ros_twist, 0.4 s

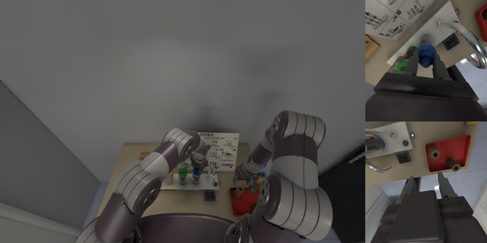R 332 -304 273, 0 0 -100, 0 -100 0, 59. L 436 -89 207, 0 0 -100, -77 -64 0, 37. Base. Camera 24 -2 1015, 71 1 -70, 1 -100 0

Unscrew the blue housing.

right_twist: {linear: {x: 0.000, y: 0.000, z: 0.000}, angular: {x: 0.00, y: 0.00, z: 0.00}}
right_gripper: {position: 0.059}
left_twist: {linear: {x: 0.000, y: 0.000, z: 0.000}, angular: {x: 0.01, y: -0.02, z: 0.02}}
left_gripper: {position: 0.049}
cmd_vel: {linear: {x: 0.000, y: 0.000}, angular: {z: 0.000}}
